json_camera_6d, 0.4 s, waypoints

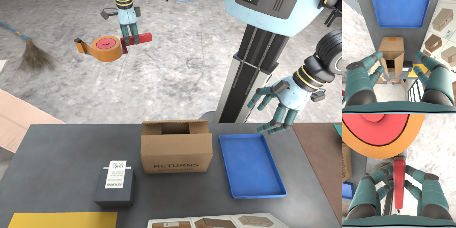R -168 -310 788, -1 61 79, -35 -75 57, 15, tips 19 -15 130, 19 16 131, -19 15 131, -19 -16 131. L 253 8 526, -35 59 73, 4 79 -61, 67, tips 19 41 131, 19 -41 131, -19 -42 131, -19 42 131. Base. Camera 739, 1 -61 -79
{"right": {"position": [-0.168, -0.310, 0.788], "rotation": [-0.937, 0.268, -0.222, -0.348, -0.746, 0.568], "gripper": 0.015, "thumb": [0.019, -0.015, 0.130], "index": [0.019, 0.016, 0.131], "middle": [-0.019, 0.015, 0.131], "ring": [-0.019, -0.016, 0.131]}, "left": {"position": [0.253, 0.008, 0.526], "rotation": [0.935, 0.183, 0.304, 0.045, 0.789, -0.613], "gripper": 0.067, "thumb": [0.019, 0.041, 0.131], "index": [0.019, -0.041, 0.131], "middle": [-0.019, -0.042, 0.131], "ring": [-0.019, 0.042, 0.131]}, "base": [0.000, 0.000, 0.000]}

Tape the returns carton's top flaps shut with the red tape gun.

{"right": {"position": [-0.173, -0.311, 0.790], "rotation": [-0.938, 0.263, -0.227, -0.347, -0.742, 0.573], "gripper": 0.001, "thumb": [0.019, 0.011, 0.115], "index": [0.019, -0.026, 0.101], "middle": [-0.019, -0.026, 0.101], "ring": [-0.019, 0.026, 0.102]}, "left": {"position": [0.248, 0.006, 0.528], "rotation": [0.936, 0.182, 0.301, 0.044, 0.787, -0.615], "gripper": 0.066, "thumb": [0.019, 0.042, 0.131], "index": [0.019, -0.042, 0.131], "middle": [-0.019, -0.041, 0.131], "ring": [-0.019, 0.042, 0.131]}, "base": [-0.001, 0.002, -0.004]}
